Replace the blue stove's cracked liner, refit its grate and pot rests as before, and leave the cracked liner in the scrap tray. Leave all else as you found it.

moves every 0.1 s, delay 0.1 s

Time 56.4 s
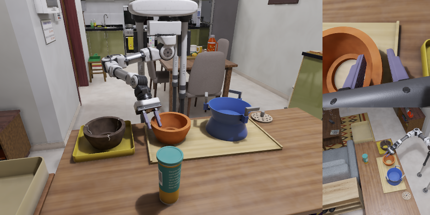C526 R494612431533564431410500457038e425573548

R500500500
hold
hold
hold
R500498500
R500491500
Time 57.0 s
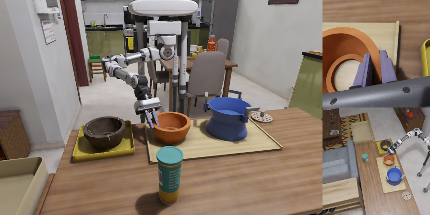C526 R494612431533564431410500457016e425573548

R500484500
R500485500e499489499
R500491501e500493499
Re499496501
R500498501500500498500
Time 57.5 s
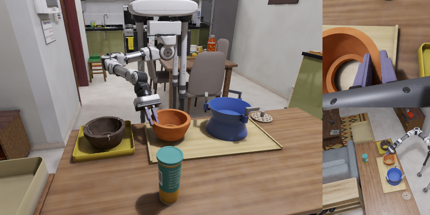C526 R493608431532565431410499457016e424569548

R500499501
R501497501501500498500
R501492500
R500485500
R500473500
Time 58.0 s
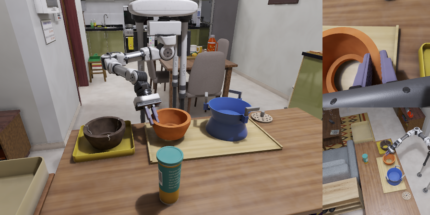C526 R494608431533565431410500457016e424568548

R503462501500499499500
R513454501500497499500
R524453501500494499500
R534456500500491498500
R540459500500490498500
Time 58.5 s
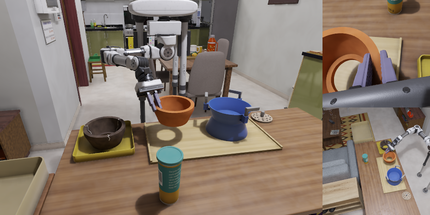C526 R497591432535565432411500454016e425558545

R543462501500489499500
R545464501500489499500
R548469502500488499500
R551475502500487499500
R555484503500486499500
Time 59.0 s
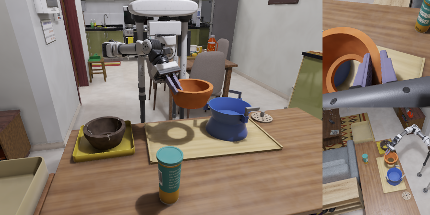C526 R521570432549564441423500437016e432550532

R556491503501486498500
R557497504501486499500
R557499504500486499500
R557502505500486499500
R556505505501486499500
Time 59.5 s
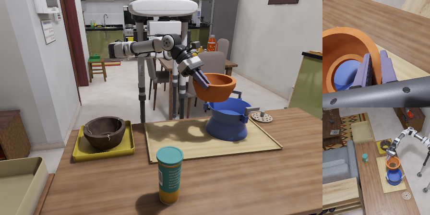C526 R546566433560564453439500421016e445549516

R550513505501487499500
R542521505501490499500
R526521504501494499500
R512516503501497499500
R503506501
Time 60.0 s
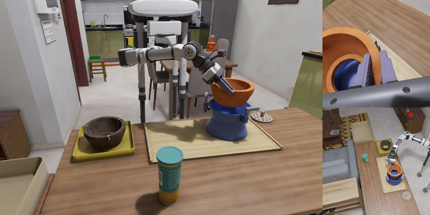C526 R573574435569564467457500410016e459554505

R500502501
hold
hold
R499502501
R500508501
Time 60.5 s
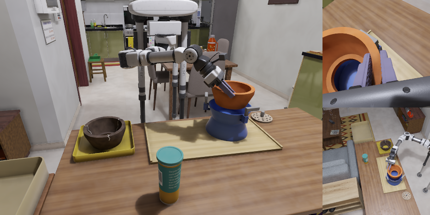C526 R573576435570564468458500409016e459556505

R500517501
R500523501
R499527501502499499500
R499527501
R499521500
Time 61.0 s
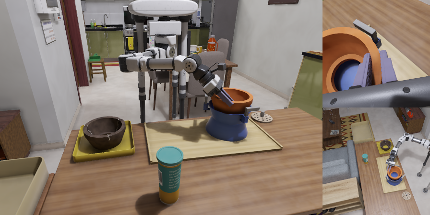C526 R573587435570564468459500409016e458560505

R500514501
R500508501
R500505501
R500503501
R500501501
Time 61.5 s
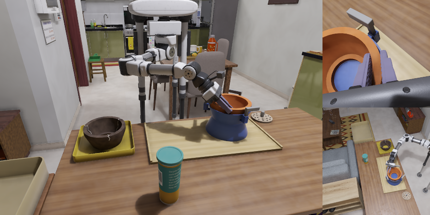C526 R573594435570564469459500409016e458565505

hold
hold
R500501500500500501520
hold
hold
hold
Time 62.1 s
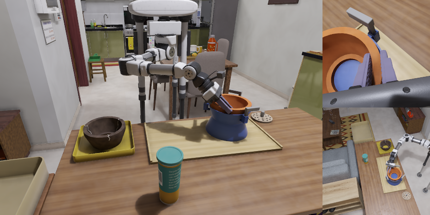C526 R573594435570564468459500409016e458564505

hold
hold
hold
hold
R500493500
R501485501500501500504
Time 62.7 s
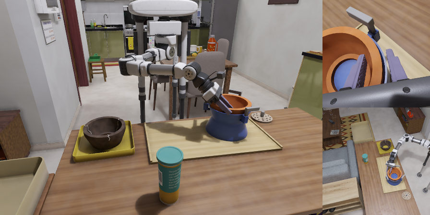C526 R573594435570565469459500409036e458564505

R507474505
R514467511501501501500
R526469520502502503500
R536478528502503504500
R542490534502504505500
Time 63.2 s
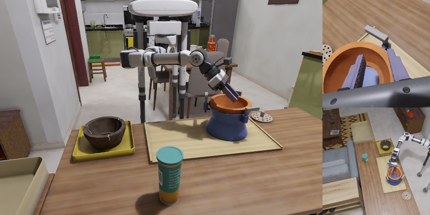C526 R581581441567567468457501410040e461555503

R544497535502504505500
R544500535503504505500
R544500535503504504500
R544502535503504504500
R544505535502503505500
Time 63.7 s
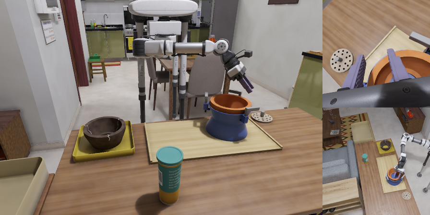C526 R601579457560573467451501413040e478541497

R542512533502503505500
R540521532502504504500
R537530530503504504500
R536534529502503504500
R535537527502503504500
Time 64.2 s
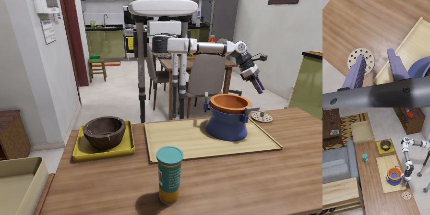C526 R623587473552579467445501416040e501537493

R533537526502502503500
R528539523502502503500
R521539518501502502500
R513531511
R505520504
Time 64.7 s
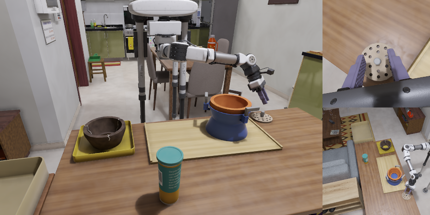C526 R639609486545583467441500419040e522545493

R500509500
R499503500
hold
hold
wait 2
R500506500
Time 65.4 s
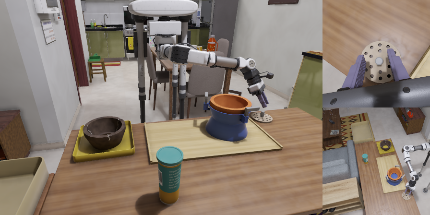C526 R639612486546583467441500419040e524548492

R499513501
R499525501501500501500
R499531501
R500529500
R500519500e503509500
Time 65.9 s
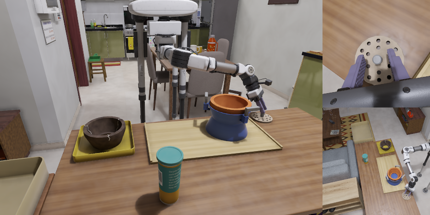C526 R639621487545583468441500419040e525553492

R500510500e500501500
hold
hold
R500499500500500500460
hold
hold
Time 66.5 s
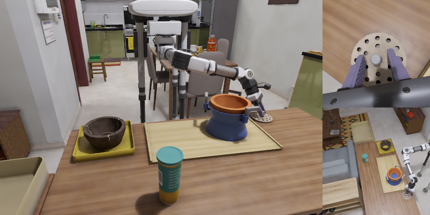C526 R639626486545583468441500419040e526555492

hold
hold
hold
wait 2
R500493500
R500484500
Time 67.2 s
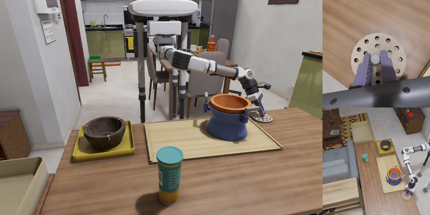C526 R639626487545583468441500419016e526555492

R500469500
R500457500
R498449498
R494447496
R483449490
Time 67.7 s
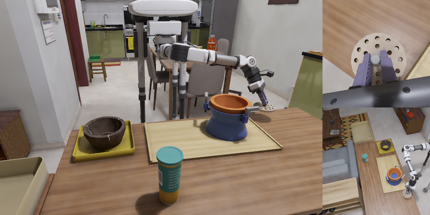C526 R638607486545583468441500419016e524546493

R474452485500499500500
R466455480
R463459478500499500500
R460463477500499500500
R458467475500499500500
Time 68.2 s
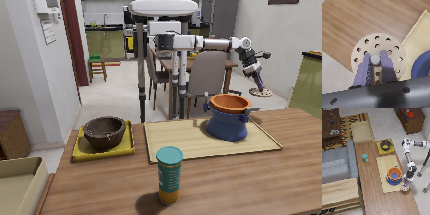C526 R623584478546583468443500418016e508535494

R454476474500499500500
R451486472500498500500
R449494471
R449499470500499500500
R451507472500499500500
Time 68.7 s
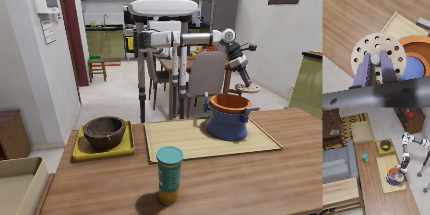C526 R601575466547583469445500417016e485534497

R455512474500498500500
R465515480
R477514487
R489509494
hold
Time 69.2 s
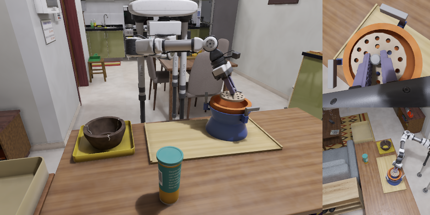C526 R581581454547583470446500416016e468541502

hold
hold
R500504501
R500509502
R500519502
R500526501
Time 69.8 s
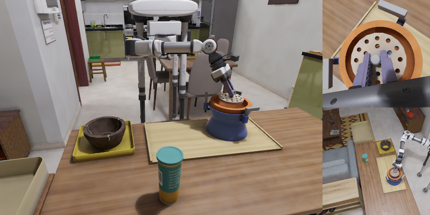C526 R580583454547583470446500416016e467542502

R500531501
R500531500
R500527500
R500520501
R500513501
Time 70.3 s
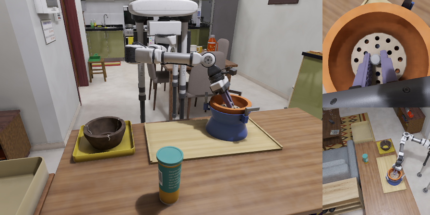C526 R580599454547583470446500416016e467549501

R500507500
R500504500
hold
hold
R500501500
hold
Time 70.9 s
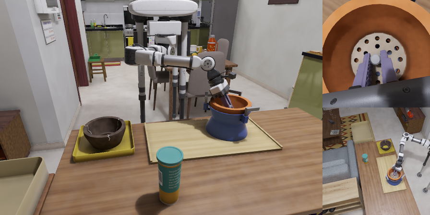C526 R580602454547583470446500416016e467551501

hold
R500501500500500500522
hold
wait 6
R499493500
R497484501499499499540
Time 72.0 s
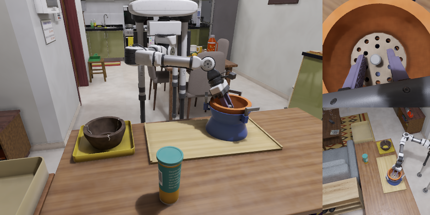C526 R580602454547583470446500416038e467551501

R490469505499495497540
R481460510498492495540
R470458515497488493540
R464465519496485491540
R461478519496483490528
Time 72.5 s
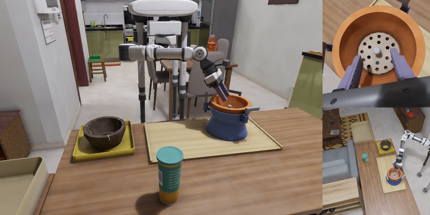C526 R573587458555579473455500411057e457548507

R463490519497484490500
R472498515498487492500
R482500510499492495500
R491500505499496498500
hold
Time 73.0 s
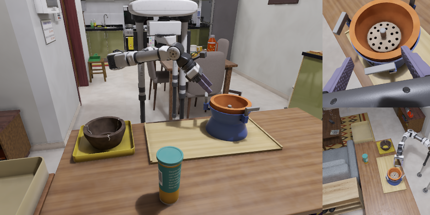C526 R557581466571569483477500403085e440562521

hold
hold
hold
R500505500
R499511499
R499519499
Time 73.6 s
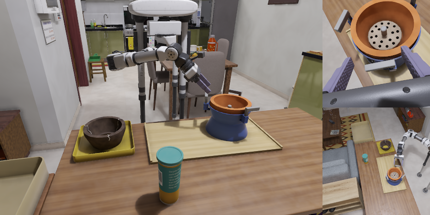C526 R556581467571568484478499402085e439563522

R499524500
R500522501
R500515500
R500507500
hold
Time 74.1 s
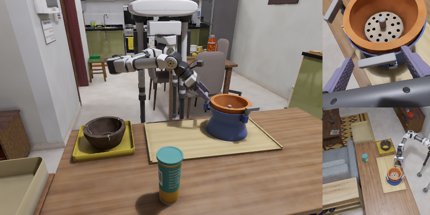C526 R556591466571568484478499402085e439568523

hold
R500500500501500500460
R500500500500500500460
R500500500500500500460
R500500500500500500460
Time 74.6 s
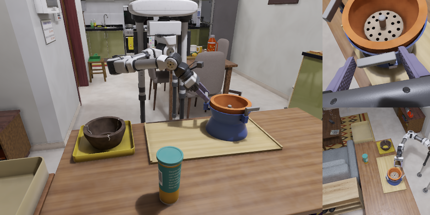C526 R556592467571568484478500402069e439569523

R500500500500500500460
R500500500500500500490
R500500500500500500490
R500500500500500500490
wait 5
R500496500
R500491500
R500483500
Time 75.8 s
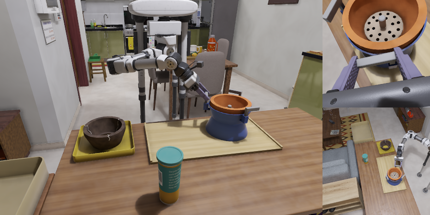C526 R556591466571568484478500402062e439569523

R500479500500501500500
R501481499500504500500
R502488498500509500500
R503495498500514499500
R503499498500518499500
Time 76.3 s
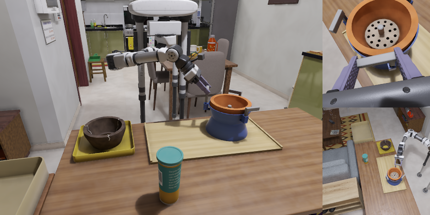C526 R557583466569568478470500405062e439562523

R503499497500520500500
R503499496500521500500e504480497
R503500496500521500500
R503500496499521500500
R502499496499521500500
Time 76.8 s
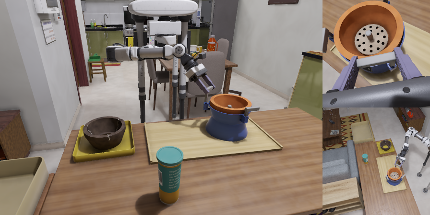C526 R558583465560568458442500419062e439553522

R502499496500521500500
R502500495500521500500
R502500495500521500500
R501500495500521500500
R500500495500521500500
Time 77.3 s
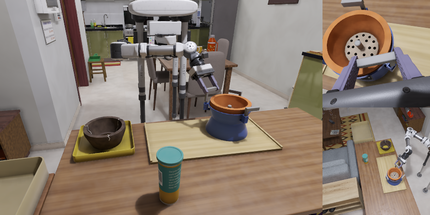C526 R559583462538568437415500448062e447547515

R500500495500521500500
R500500495500521500500
R500499495500520500500
R500500495500520500500e528487485
R499500495500521500500e530489485
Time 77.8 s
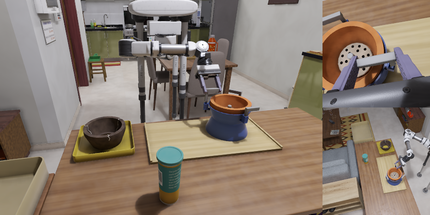C526 R559583460514568428402500481062e459543506

R499500496500521500500
R498500496500520500500
R498500496500518500500
R499499497500514500500
R499499498500510500500
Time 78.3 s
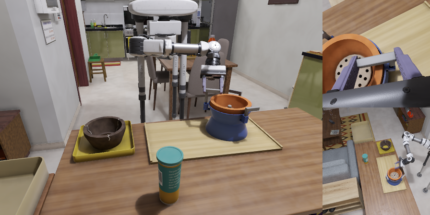C526 R559583457489568428401500516062e473540499

R499500499
hold
hold
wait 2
R501501502500500498500
R501503502499500497500
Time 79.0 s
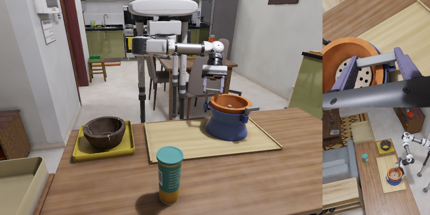C526 R558583457484568429402500522062e477539498

R500505501
R500505499
R500504499
R500504499
R500505500
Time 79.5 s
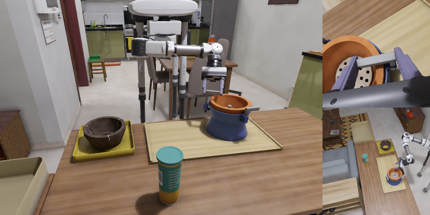C526 R559585457486568428402503522062e476541498

R500505500
R500506501
R500506500
R500506500
R500506500
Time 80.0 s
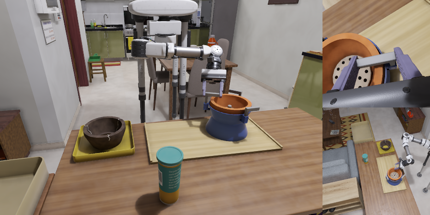C526 R559587457486568428402503522062e476542498

R500506501
R500506500
R500506500
R500506500
R500506500
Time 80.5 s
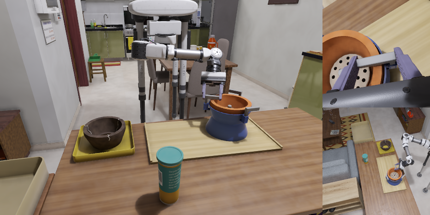C526 R559591457486568428402503522062e476544497

R500505500
R500500500
hold
hold
hold
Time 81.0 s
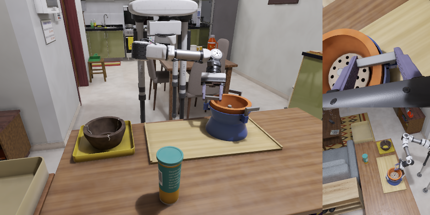C526 R559592457486568428402503522062e476544497

hold
hold
R500500500500500500521
hold
hold
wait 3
